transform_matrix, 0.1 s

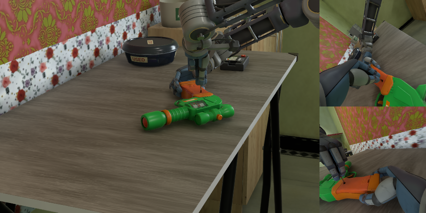R 861 -171 22, -26 85 -45, 96 29 0, 44, tips 13 11 104, 20 67 105, 5 67 105, -9 37 46. L 824 -104 69, 0 -12 -99, -18 98 -12, 0, tips 14 -41 104, 21 -45 106, 6 -43 105, -9 -37 47. Camera 664 1171 446, 19 -93 -33, -98 -20 -2
right matrix: -0.127 0.958 -0.257 0.861 0.433 0.287 0.854 -0.171 0.892 -0.003 -0.452 0.022; gripper: 0.044; thumb: 0.013 0.011 0.104; index: 0.020 0.067 0.105; middle: 0.005 0.067 0.105; ring: -0.009 0.037 0.046
left matrix: -0.984 -0.176 0.002 0.824 -0.175 0.978 -0.117 -0.104 0.019 -0.116 -0.993 0.069; gripper: 0.000; thumb: 0.014 -0.041 0.104; index: 0.021 -0.045 0.106; middle: 0.006 -0.043 0.105; ring: -0.009 -0.037 0.047

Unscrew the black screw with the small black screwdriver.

right matrix: -0.128 0.958 -0.258 0.861 0.433 0.288 0.854 -0.171 0.892 -0.002 -0.452 0.022; gripper: 0.029; thumb: 0.013 0.030 0.101; index: 0.019 0.060 0.105; middle: 0.005 0.058 0.103
left matrix: -0.984 -0.177 0.001 0.823 -0.176 0.978 -0.113 -0.103 0.019 -0.112 -0.994 0.067; thumb: 0.014 -0.052 0.100; index: 0.018 -0.035 0.102; middle: 0.005 -0.037 0.102
